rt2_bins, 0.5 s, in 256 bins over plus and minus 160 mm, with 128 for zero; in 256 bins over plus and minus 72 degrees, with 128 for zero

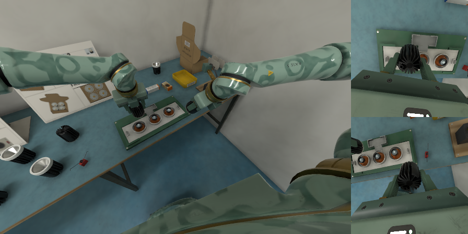R 455 -217 148, 49 14 -86, 28 -96 0, 54. L 549 22 115, 22 0 -98, 10 -99 2, 53. Base. Camera 165 -24 499, 58 -20 -79, -33 -94 0

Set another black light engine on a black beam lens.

0 128 128 128 128 128 128 161 121 81 112 128 148 134 161 128 128 128
